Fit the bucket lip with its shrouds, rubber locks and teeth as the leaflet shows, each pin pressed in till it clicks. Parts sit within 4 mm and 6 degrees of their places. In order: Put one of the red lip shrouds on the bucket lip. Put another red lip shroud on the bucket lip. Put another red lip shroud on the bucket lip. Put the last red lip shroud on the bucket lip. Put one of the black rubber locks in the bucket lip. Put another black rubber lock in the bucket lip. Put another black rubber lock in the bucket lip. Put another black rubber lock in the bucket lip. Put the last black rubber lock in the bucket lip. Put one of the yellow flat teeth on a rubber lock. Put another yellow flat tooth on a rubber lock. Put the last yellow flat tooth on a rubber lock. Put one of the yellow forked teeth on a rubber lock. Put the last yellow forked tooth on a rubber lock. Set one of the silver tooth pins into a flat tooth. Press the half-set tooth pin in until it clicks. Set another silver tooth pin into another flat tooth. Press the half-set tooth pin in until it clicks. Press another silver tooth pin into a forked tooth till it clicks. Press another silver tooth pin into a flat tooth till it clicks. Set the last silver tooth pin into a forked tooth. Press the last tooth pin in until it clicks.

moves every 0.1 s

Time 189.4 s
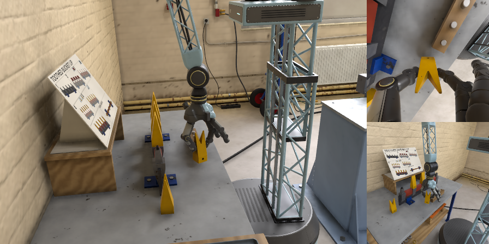C522 R504635538500600500586500551035t500470675i530607670m500528678r470607670e487454546

R485456523500488500500i500492505r500492505e504456517
R480456530500485500500i500492505r500492505e502456522
R478458535500484500500i500492504r500494503e501458526
R479461539500484500500
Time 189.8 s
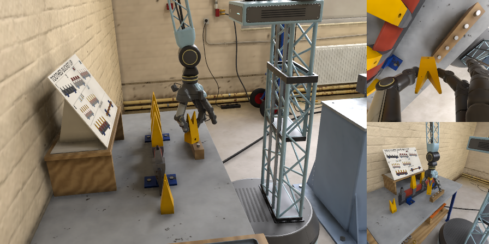C522 R496619550500600499574501568035t500469675i530598675m500528678r470598675e486436555

R480465543500484500500
R481470547501484500500i500498501r500498501
R482473549501483500500
R483475549501483500500
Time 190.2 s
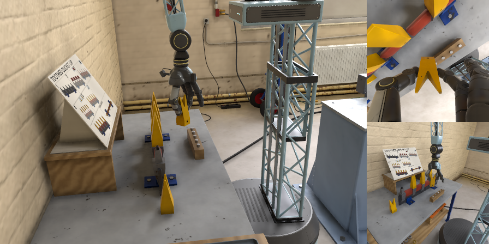C522 R488607568500600500556501583035t500469675i530595676m500528678r470596676e483424570

R484475550500484500500
R484475550500484500500
R483476551500484500500
R481477550501484499500
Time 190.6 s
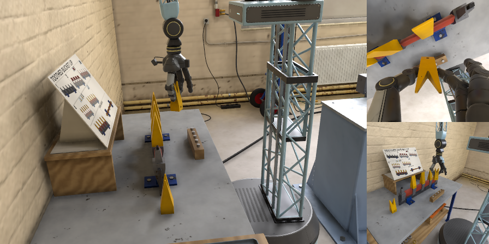C522 R481598588500600499535501594035t500469675i530595676m500528678r470596676e480415589

R478479549501484500500
R473483548500483500500
R469487546500483500500
R464490544500484500500
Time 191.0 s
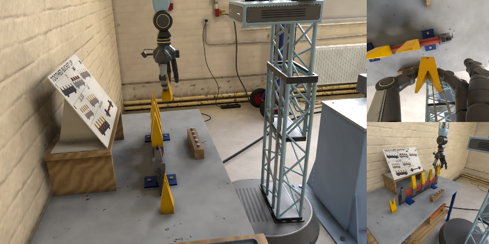C522 R470593607500600500512500599035t500470675i530595676m500528678r470596676e479409607

R464492542501484500500
R467496539501485500500
R472502534500487500500
R479508525500491500500
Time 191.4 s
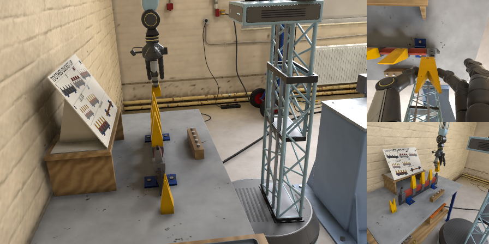C522 R457593622501600500492500600035t500470675i530595676m500528678r470596676e477409621

R486512515
R493510506500499501500
hold
hold
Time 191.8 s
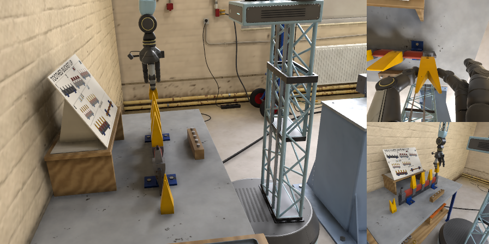C522 R454597625500600500490500600035t500469675i530595676m500528678r470596676e474414626

R501497500
hold
R500499500
R501502500501500500500
